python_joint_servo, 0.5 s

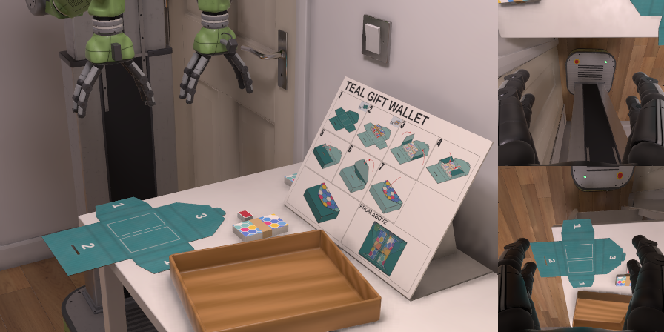R joints -7 -55 85 81 124 143 41, 354 -161 227, 0 0 -100, 0 100 0, 126, tips 18 -74 147, 18 74 147, -18 74 147, -18 -74 147. L joints -25 -54 70 93 125 142 -120, 305 95 199, 0 0 -100, 0 -100 0, 126, tips 18 74 147, 18 -74 147, -18 -74 147, -18 74 147. Torso joints 845. Base. Camera 1810 -606 747, -81 42 -41, 46 89 -1
right.servo_j([-0.128, -0.965, 1.476, 1.415, 2.162, 2.494, 0.719])
right.gripper.move(0.126)
right.move_thumb(0.018, -0.074, 0.147)
right.move_index(0.018, 0.074, 0.147)
right.move_middle(-0.018, 0.074, 0.147)
right.move_ring(-0.018, -0.074, 0.147)
left.servo_j([-0.437, -0.937, 1.227, 1.629, 2.174, 2.477, -2.101])
left.gripper.move(0.126)
left.move_thumb(0.018, 0.074, 0.147)
left.move_index(0.018, -0.074, 0.147)
left.move_middle(-0.018, -0.074, 0.147)
left.move_ring(-0.018, 0.074, 0.147)
torso.move(0.845)
base.move(0.000, 0.000, 0.000)

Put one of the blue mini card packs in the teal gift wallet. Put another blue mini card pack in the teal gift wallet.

right.servo_j([-0.131, -0.957, 1.478, 1.405, 2.158, 2.498, 0.719])
left.servo_j([-0.430, -0.934, 1.229, 1.623, 2.176, 2.478, -2.108])
base.move(-0.015, -0.032, 0.189)
